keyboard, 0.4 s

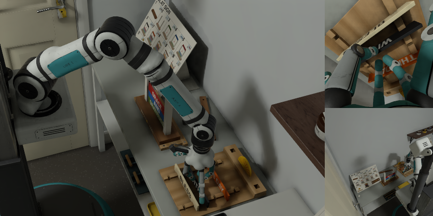R 177 1293 1017, 0 100 -1, 93 0 37, 16, tips 0 -16 147, 112 -37 129, 9 13 147, -9 13 147, -112 -36 130. Base. Camera 1360, 3 69 73, 100 -4 0

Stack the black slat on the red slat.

> d2 f13 s2
